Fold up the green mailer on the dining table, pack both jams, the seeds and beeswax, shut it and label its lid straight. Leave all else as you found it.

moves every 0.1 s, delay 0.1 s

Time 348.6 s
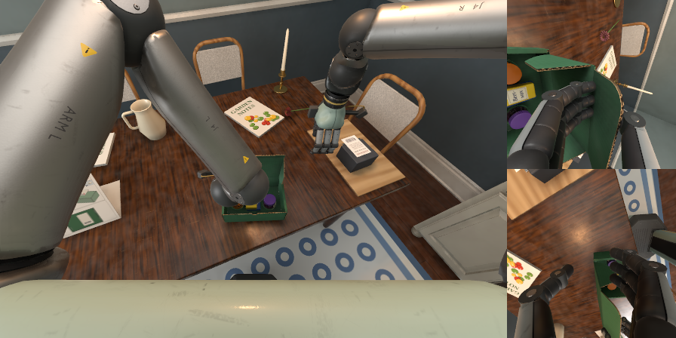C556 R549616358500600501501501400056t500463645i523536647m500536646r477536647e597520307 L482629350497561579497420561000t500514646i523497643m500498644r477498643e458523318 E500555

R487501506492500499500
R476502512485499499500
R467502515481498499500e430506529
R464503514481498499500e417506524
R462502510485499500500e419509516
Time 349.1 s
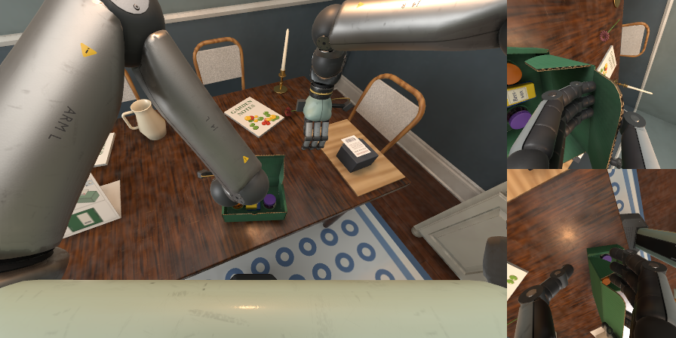C556 R541616362501598481502481402056t500463645i523536647m500536646r477536647e578521316 L482629350497561579498420561000t500514646i523497643m500498644r477498643e458523318 E500555

R460501506491500500500e431510507
R455502499495500500500e446509501
R451502495
R448503494
R448504493e464506495
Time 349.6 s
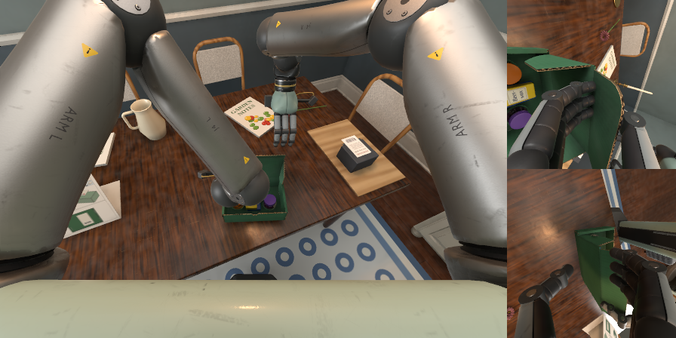C556 R518617364501594465503465406056t500463645i523536647m500536646r477536647e544526320 L482629350497561579497421561000t500514646i523497643m500498644r477498643e459523317 E500555

R459507490
R474508487
R488508486
R498507488
R501508489
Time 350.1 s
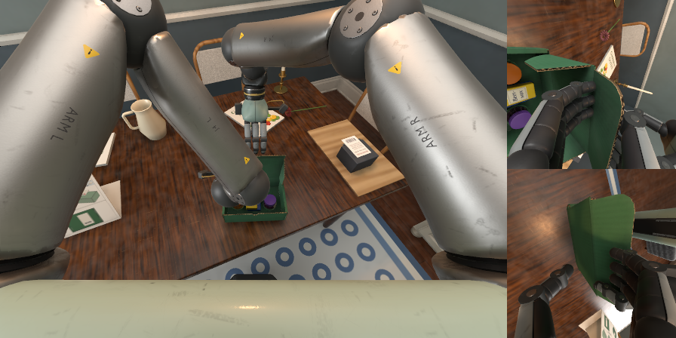C556 R499620358502594465503465406056t500463645i523536647m500536646r477536647e535529319 L482629350497561579497420561000t500514646i523497643m500498644r477498643e459523318 E500555

R501507491
R501509492r500501500
R501510493i500502500m500501501
R501511494
R501511495r500502500 Li500503500m500505498r500503500
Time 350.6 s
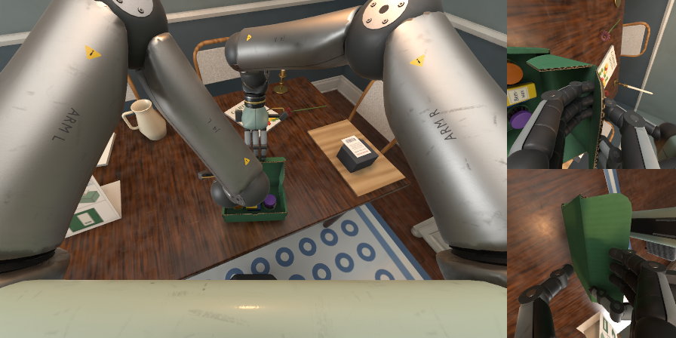C556 R499623354501594465503465406055t500463645i523534646m500535646r477535646e540529320 L482629349497561579497421561000t500512645i523496644m500497645r477497643e459523318 E500555

R500510495i500502500
R500510496 Li500505499m500507497
R500510498i500502501 Lt500484494i500506498r500505498
R500509499m500502501
R500509499
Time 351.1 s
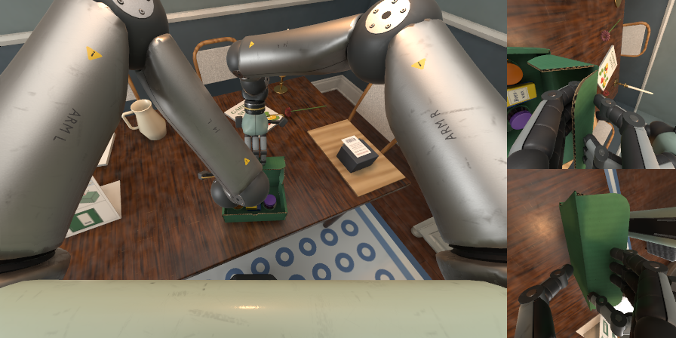C556 R499627353501594465503465406055t500463645i523536646m500535646r477536646e542531321 L482630349497561579497421561000t500511645i523494646m500495646r477495645e459524317 E500555

R500508499 Lt500485494i500508497m500509496r500507497
R501506499i500499500r500499500 L499504500
hold
hold
Ri500498499m500499500 L500501499500500500500t500486494i500509495m500510495r500509496
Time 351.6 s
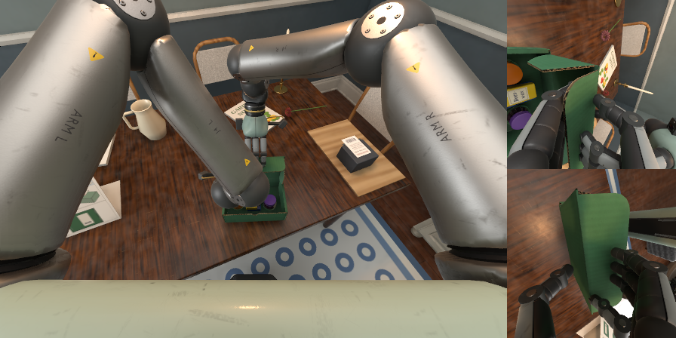C556 R499629353501593464503464407056t500463645i523537647m500537647r477536646e541532321 L482630349498561579497421561000t500511645i523494646m500494647r477494646e460524317 E500555

hold
hold
R500504499i500498500
Rm500498500 L500501499500500500500
Lt500487495r500509495
Rm500497500
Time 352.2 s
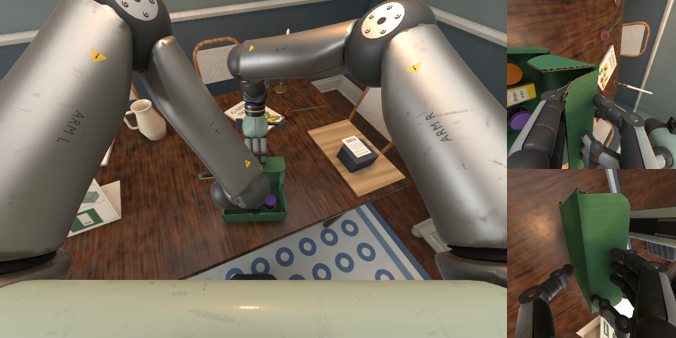C556 R499629352501593464503464407057t500463645i523536646m500537647r477536646e541532321 L482630349498560580497420560000t500510645i523493646m500494647r477493646e461524317 E500555

Rr500499501
Lt500491497i500507497m500508496r500507497
Ri500498501m500496500 Lt500498499i500502499m500502499r500502499
Lt500501500i500499500m500499500r500499500
hold
Rm500497500 L500501499t500501500i500499500
Ri500498500 Lt500501500m500500499r500499500
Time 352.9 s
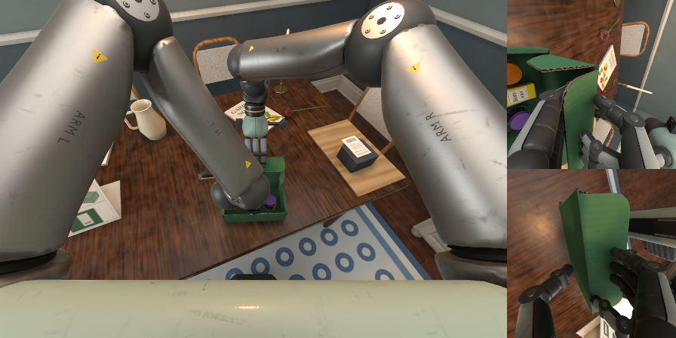C556 R499629352501593464503464407055t500463645i523536647m500536647r477536647e542532321 L482630349498560580497420560002t500512645i523491646m500492647r477491646e461524317 E500555

Lt500504500i500497500m500497500r500497500
Rr500499500 Lt500509500i500492500m500491500r500492500
Lt500513500i500487499m500486499r500489500
Lt500513500i500487500m500485499r500488500
Lt500511500i500489500m500488500r500488500
